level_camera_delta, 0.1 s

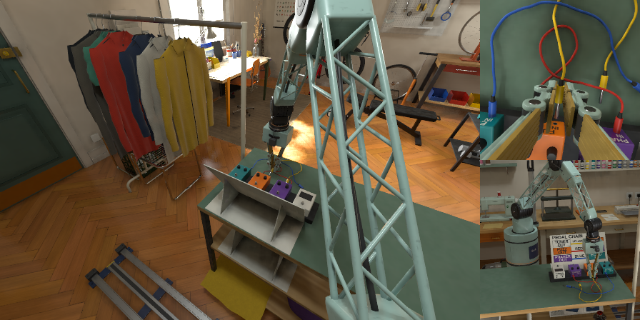R 176 697 822, 1 100 1, 85 0 -53, 11. Base. Camera 777, 0 62 78, 100 0 0

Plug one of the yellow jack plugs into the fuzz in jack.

R496517493498500501494 B500500500
